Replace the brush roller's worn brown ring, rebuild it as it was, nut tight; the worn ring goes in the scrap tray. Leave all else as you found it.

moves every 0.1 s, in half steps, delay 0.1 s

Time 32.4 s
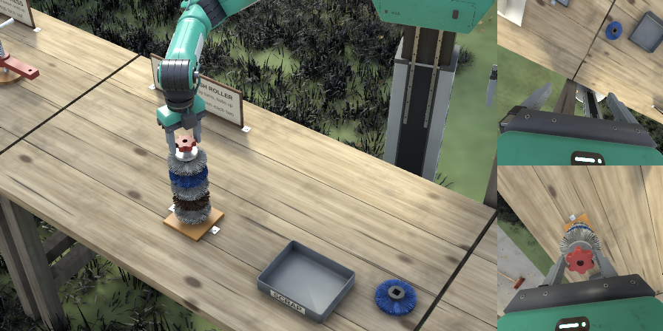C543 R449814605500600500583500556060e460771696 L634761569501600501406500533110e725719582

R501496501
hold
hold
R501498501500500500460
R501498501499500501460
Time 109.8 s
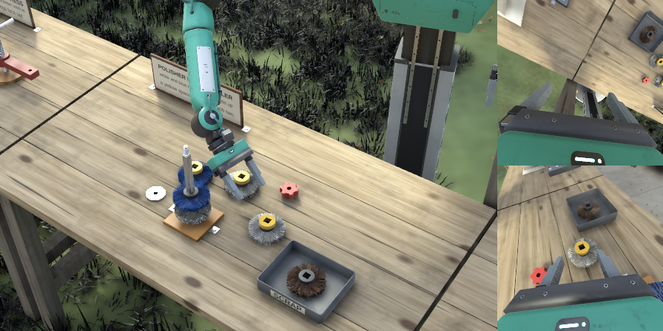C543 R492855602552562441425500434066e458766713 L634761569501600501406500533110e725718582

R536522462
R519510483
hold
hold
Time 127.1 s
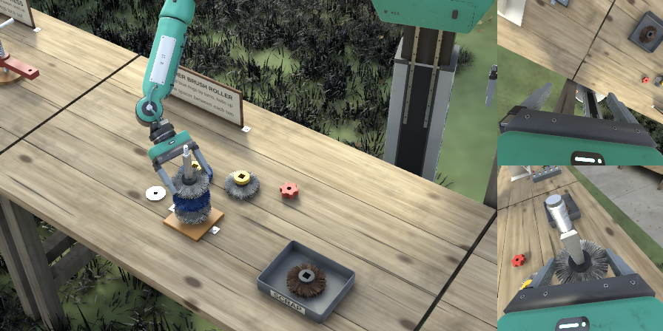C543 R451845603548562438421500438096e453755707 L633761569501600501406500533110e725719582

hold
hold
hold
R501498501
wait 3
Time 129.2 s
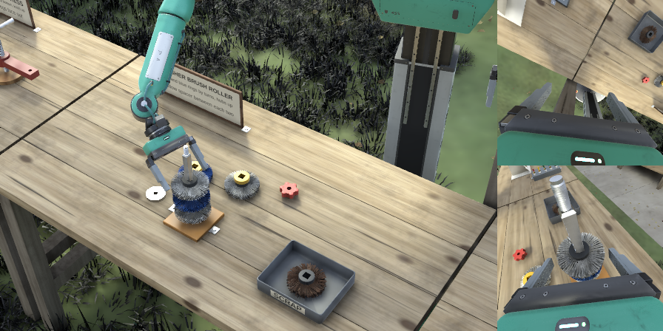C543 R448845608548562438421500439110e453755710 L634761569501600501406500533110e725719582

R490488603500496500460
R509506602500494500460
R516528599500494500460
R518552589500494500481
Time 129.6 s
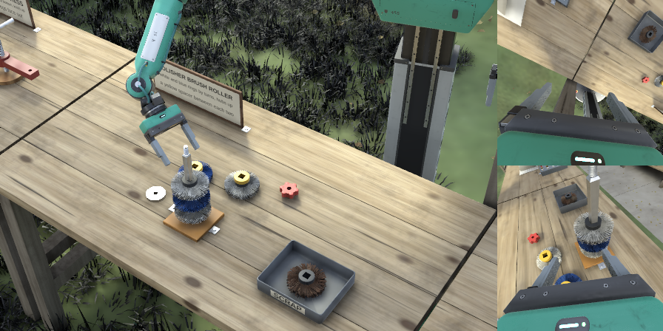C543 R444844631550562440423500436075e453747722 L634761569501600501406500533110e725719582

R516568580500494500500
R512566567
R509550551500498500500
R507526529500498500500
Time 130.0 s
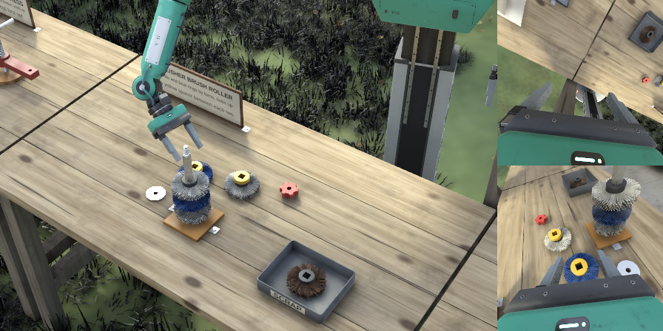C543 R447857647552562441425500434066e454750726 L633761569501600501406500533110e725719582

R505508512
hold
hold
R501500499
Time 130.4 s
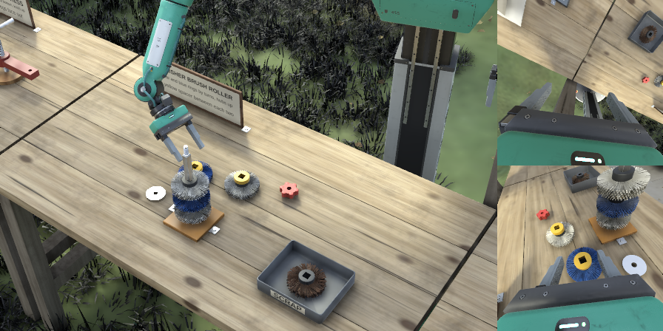C543 R448860649552562442425500433066e454751726 L634761569501600501406500533110e725719582

R507510493
R513524488
R515536484497500500500e506534473
R514540485e507538472
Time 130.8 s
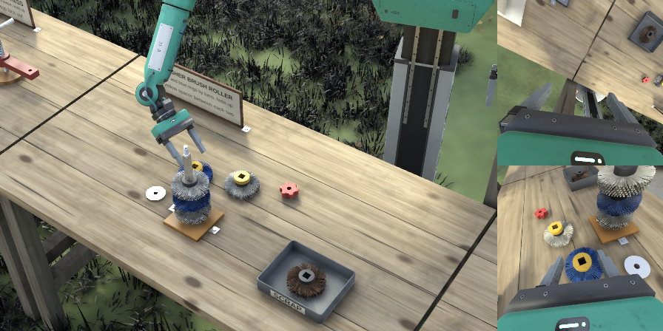C543 R449863647552562442425500433066e455754725 L634761569501600501406500533110e725719582

R510536491
R507528496
R504514499
hold
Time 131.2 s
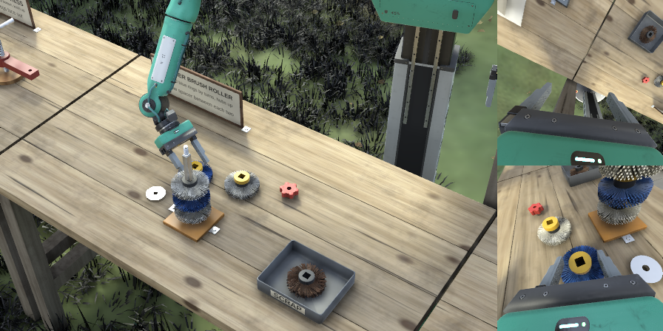C543 R450871645553561441425500433066e456761720 L633761569501600501406500533110e725719582

hold
hold
R503496500500500500460
R503496500500500500460
R501498501500500500460
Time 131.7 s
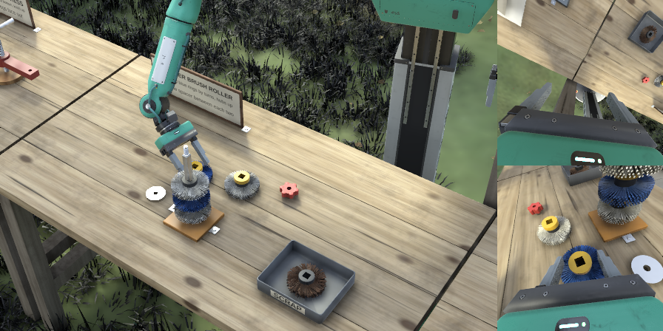C543 R451871645553561441425500433066e457761720 L634761569501600501406500533110e725719582

R501498501500500500460
R501498501500500500490
R503498503500500500490
R503486503501500501490
R501468501
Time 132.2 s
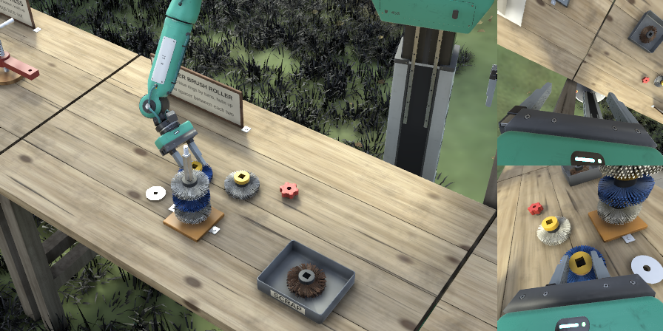C543 R451871645553561441425500433042e457761720 L634761569501600501406500533110e725719582

R502440493
R504414480
R503400468500502500500
R504394456
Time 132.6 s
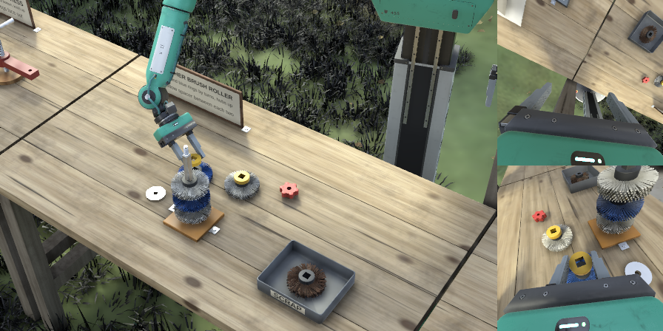C543 R451860643552562441425500433042e454752724 L633761569501600501406500533110e725719582

R504396451499502499500
R503396449499504499500
R504396451500504500500
R504396451
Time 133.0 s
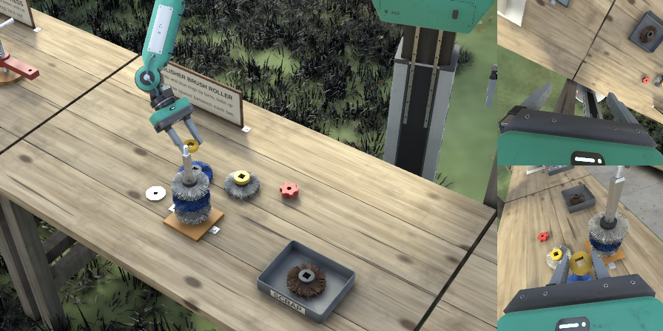C543 R451838633551562440424500435042e452741727 L634761569501600501406500533110e725719582

R504396451500502500500
R504398451500504500500
R503404449500504500500
R503416444
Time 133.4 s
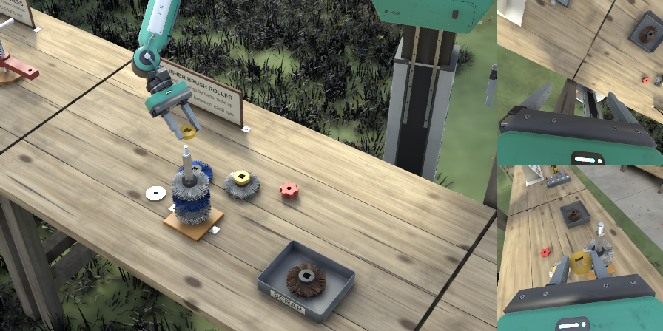C543 R451817622549562439422500437042e452734730 L634761569501600501406500533110e725719582

R503442435500502500500
R504478427
R505506437e494536446
R503522462e495524456
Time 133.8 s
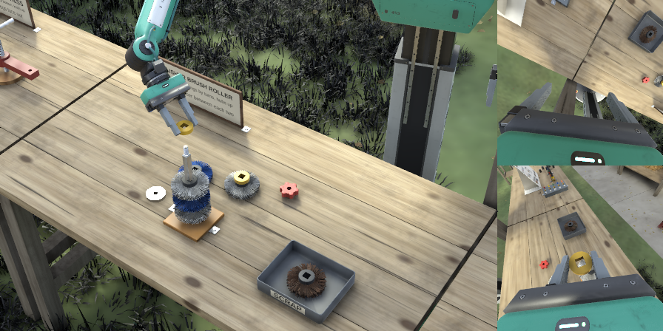C543 R451805608549562439421500438042e451737725 L634761569501600501406500533110e725719582

R501520486e498512477
R503510500e500510492
hold
hold
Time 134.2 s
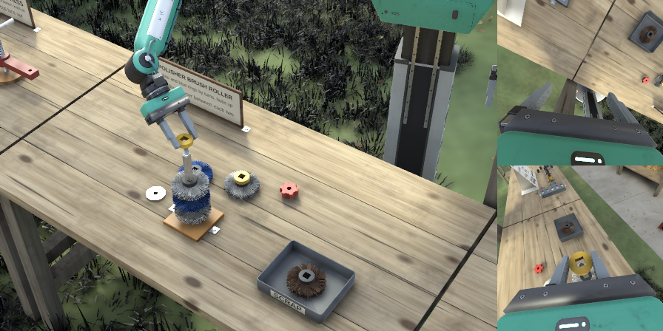C543 R451809602548562438421500438042e451740720 L633761569501600501406500533110e725719582

hold
R503510500500498500500
R504524499
R503534500499498499500
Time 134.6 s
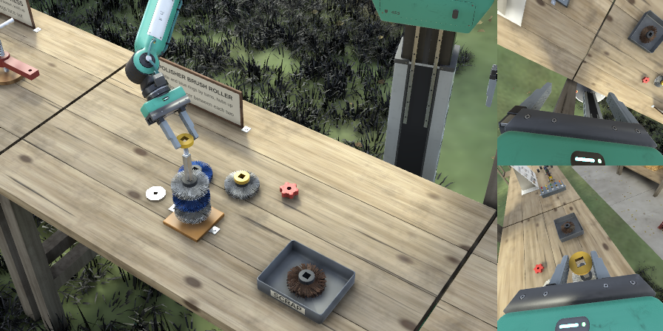C543 R451810603549562439422500438042e451740719 L634761569501600501406500533110e725718582

R501536501
R501538501
R504540502
R504550502
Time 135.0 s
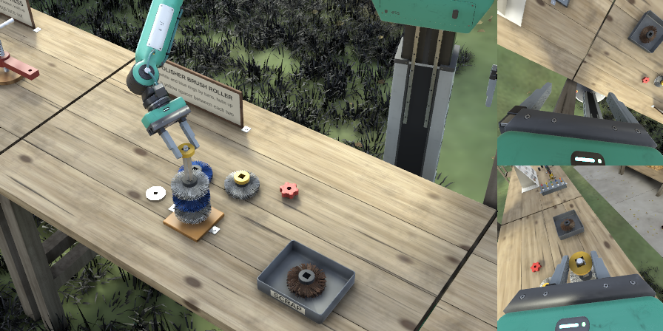C543 R451818602550561439422500437042e451744716 L634761569501600501406500533110e725718582

R503562500
R501574501
R501578501
R503560503
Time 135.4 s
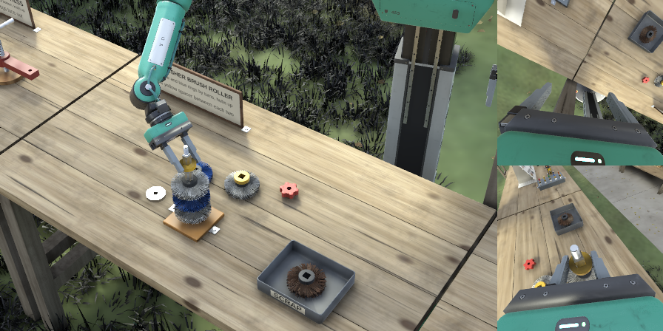C543 R451831602550561439422500437042e452751713 L634761569501600501406500533110e725718582

R503534503
R501510501
hold
hold
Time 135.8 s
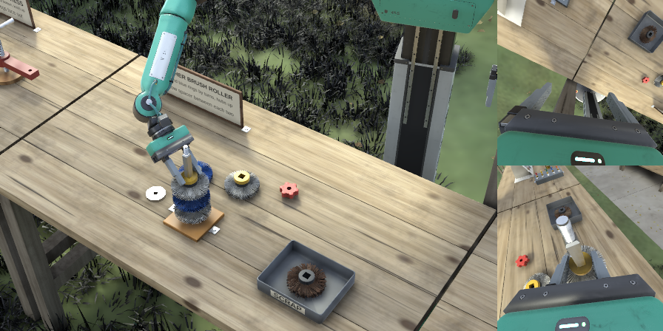C543 R451840603550561439422500437042e454756710 L633761569501600501406500533110e725718582

hold
R503498500500500500524
hold
hold
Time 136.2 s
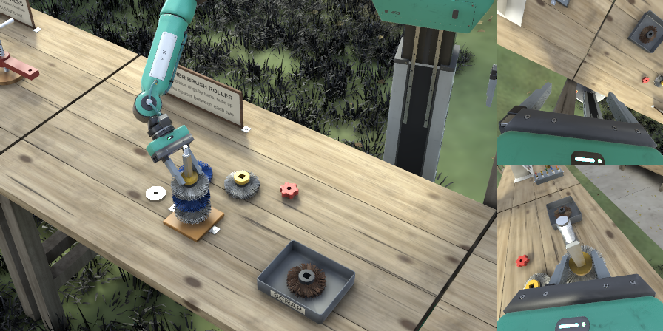C543 R451840603550562439422500437054e454756710 L634761569501600501406500533110e725718582

hold
R500496506
R489492518
R475488536500500500540
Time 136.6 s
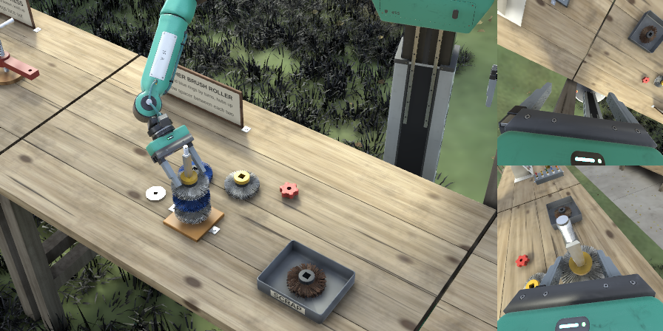C543 R451840603550562439422500437066e454756710 L634761569501600501406500533110e725718582

R463486560500500500540
R459492580500500500534
R474516591
R495542593e502488536
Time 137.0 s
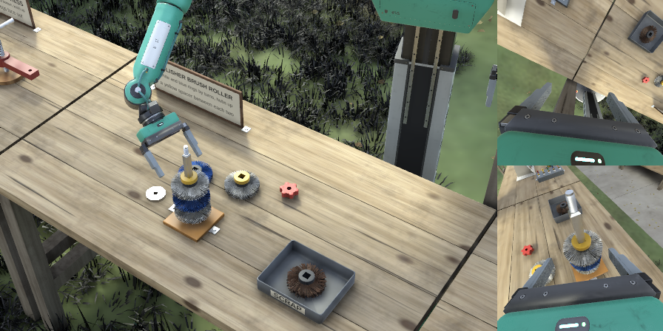C543 R443839616549562439422500437110e453752717 L634761569501600501406500533110e725718582

R509560594500502500500e503496530
R512564591
R516566593
R514562590499500501500
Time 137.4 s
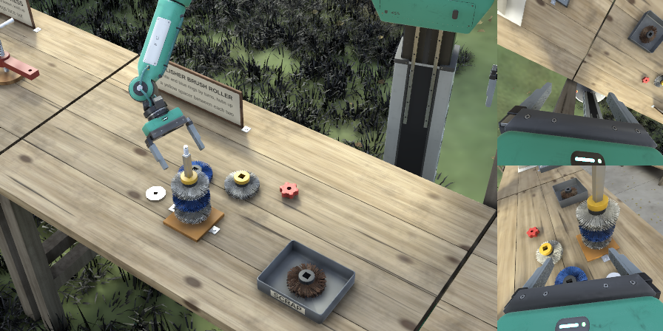C543 R445852636549562438421501438110e454751724 L634761569501600501406500533110e725719582

R512548573
R510532550500502500500
R506516524
R502504509
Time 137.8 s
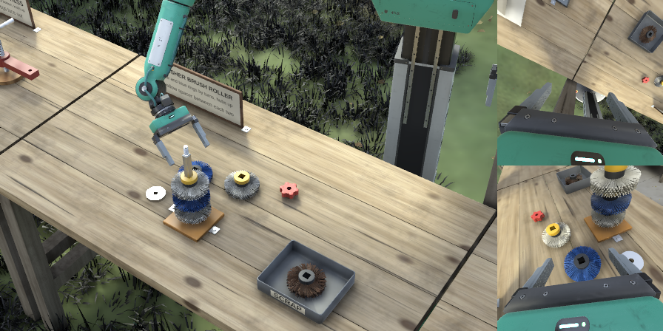C543 R447861650548562438421500439110e455753728 L633761569501600501406500533110e725719582

hold
hold
R509514495
R515534487500498500500
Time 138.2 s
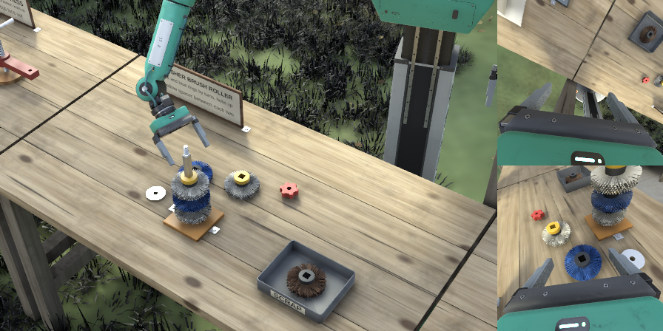C543 R446862650548562438421500439110e455753728 L634761569501600501406500533110e725719582

R519552480
R518558478
R515552484
R508538490
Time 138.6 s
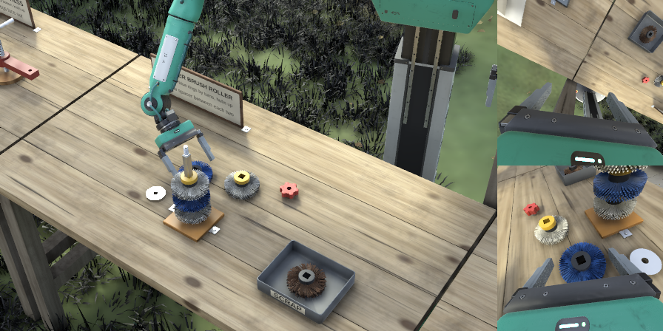C543 R450873646549561438422501438110e458763724 L633761569501600501406500533110e725719582

R503520497
R503504500
hold
hold
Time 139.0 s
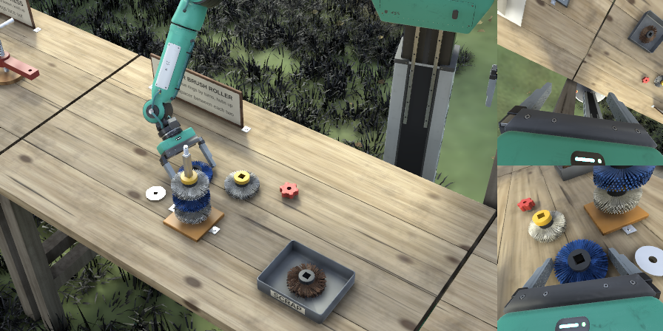C543 R450877645549562438421500438110e460768721 L634761569501600501406500533110e725719582

R503498500500500500460
R503498500500500500460
R503498503500500500460
R503496503500500500490
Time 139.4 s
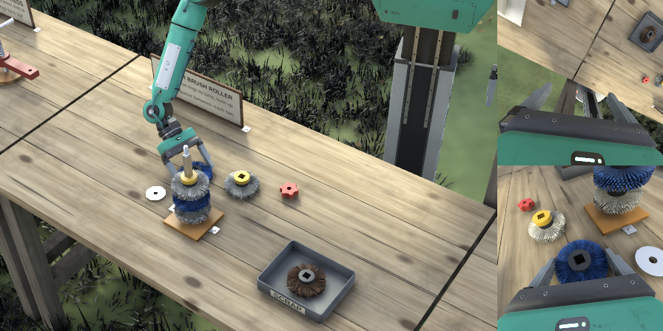C543 R450877645549562438421500438096e460768721 L634761569501600501406500533110e725719582

R501494501499500501490
R501478501499500501490
R501456501
R502426496
